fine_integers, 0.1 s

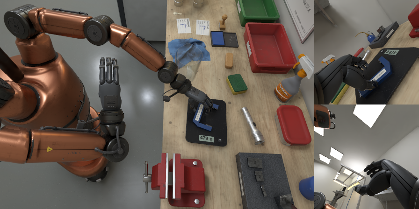R 431 -149 382, -21 98 1, 21 4 98, 45, tips 13 11 104, 18 68 105, 3 68 105, -10 68 102. L 753 -90 53, 30 -26 -92, -87 32 -38, 43, tips 12 -12 105, 18 -68 105, 4 -68 105, -10 -68 102. Camera 590 -508 822, -2 50 -87, 100 4 0
43095,-14876,38174,-34,-20284,-19958,4452,1252,1073,10439,1788,6762,10514,326,6808,10509,-1025,6811,10196,75270,-8953,5262,-16693,24638,-6027,4346,1181,-1200,10471,1787,-6822,10528,392,-6789,10502,-1016,-6835,10212

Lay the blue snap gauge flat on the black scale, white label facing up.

43082,-14860,38177,-35,-20288,-19956,4490,1258,1072,10438,1778,6749,10514,355,6734,10508,-1019,6764,10199,74366,-8670,8006,-16691,24646,-6015,4416,1281,-1100,10472,1784,-6842,10529,388,-6793,10503,-1011,-6828,10215
